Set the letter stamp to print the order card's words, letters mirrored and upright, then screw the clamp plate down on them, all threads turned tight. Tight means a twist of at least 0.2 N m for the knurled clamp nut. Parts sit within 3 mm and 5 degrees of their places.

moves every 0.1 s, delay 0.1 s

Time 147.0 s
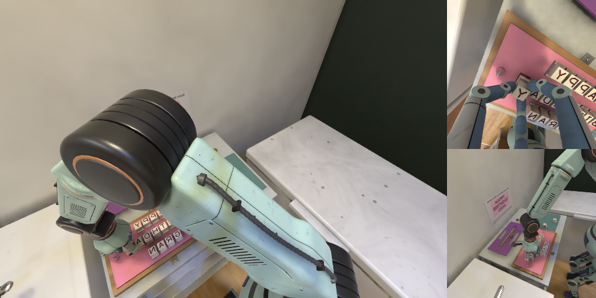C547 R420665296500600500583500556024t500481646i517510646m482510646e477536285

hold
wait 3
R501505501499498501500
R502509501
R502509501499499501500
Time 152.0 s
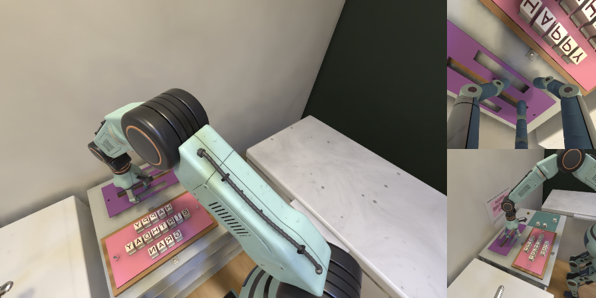C547 R416660344500600499435499424046t500469646i527515646m474515646e478548307

R497500525500450500500
R497500524501450500500
R498500523501453500500
R498502520500458500500
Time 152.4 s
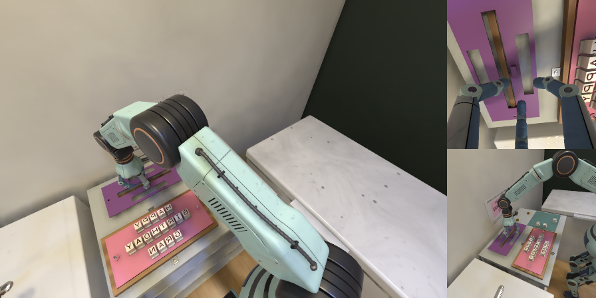C547 R415660354500600499503499400046t500469646i527515646m474515646e477554311

R498507517500465500500
R499511513501475500500
R499513507501485500500
R500513502
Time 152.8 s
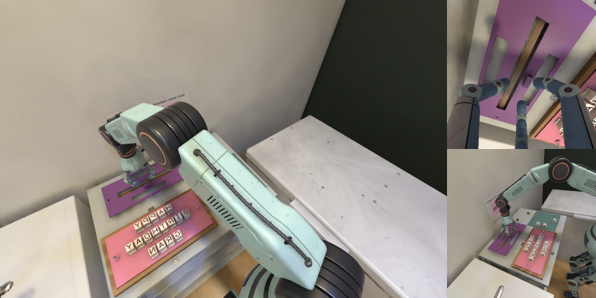C547 R414663362500600500552499415046t500469646i527515646m474515646e476560315

R500508500
R500503500500500500500
hold
hold
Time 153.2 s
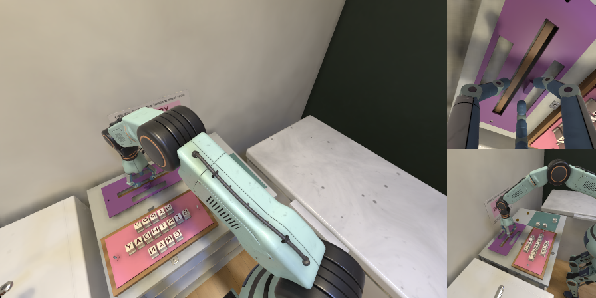C547 R414666362500600500557500418046t500469646i527515646m474515646e475562316

hold
R501507496
R502515494
R502517495
R500514498
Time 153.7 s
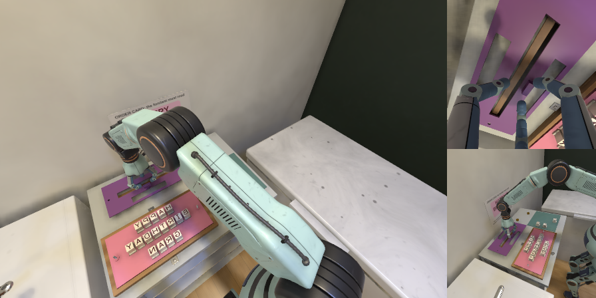C547 R415670361500600500557500418046t500469646i527515646m474515646e475563316

R500508499500500501500
R500503500
hold
Rt500505501i496498501m504497501
